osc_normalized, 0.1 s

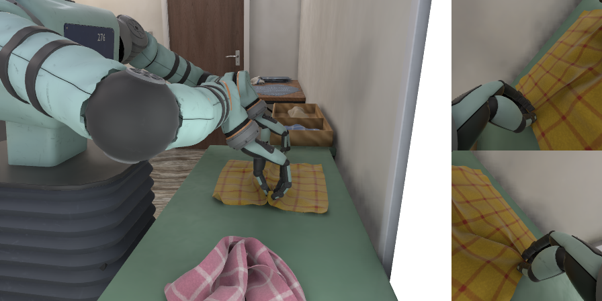R 477 -48 24, 0 0 -100, 100 2 0, 0, tips 14 36 103, 17 47 104, 3 47 104. L 481 178 23, 0 0 -100, -100 6 0, 0, tips 14 -35 102, 17 -47 104, 3 -46 104. Base. Camera 489 -668 297, -15 95 -29, 99 15 -1

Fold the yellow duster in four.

[0.002, -0.004, 0.058, -0.002, 0.003, 0.015, 1.00, 0.000, 0.000, 0.000, 0.000, 0.000, 0.000, 0.005, -0.011, 0.006, -0.006, 0.000, 0.053, -0.003, 0.003, -0.015, 1.00, 0.000, 0.000, 0.000, 0.000, 0.000, 0.000, 0.000, 0.000, 0.000, 0.000, 0.000, 0.000]
